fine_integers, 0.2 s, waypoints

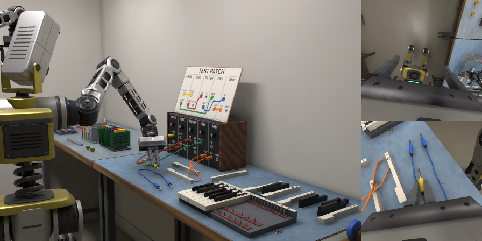R 78 -507 51, -63 7 -77, 11 99 0, 13. L 341 -4 464, 0 0 -100, 0 -100 0, 110. Base. Camera -1471 34 495, 91 -39 -16, -39 -92 0
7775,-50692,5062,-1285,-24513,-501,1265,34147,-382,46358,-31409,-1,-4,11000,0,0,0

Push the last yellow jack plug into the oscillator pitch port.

10171,-52201,9223,1037,-24441,291,23,34135,-421,46325,-31410,-5,-8,11000,66,7,2
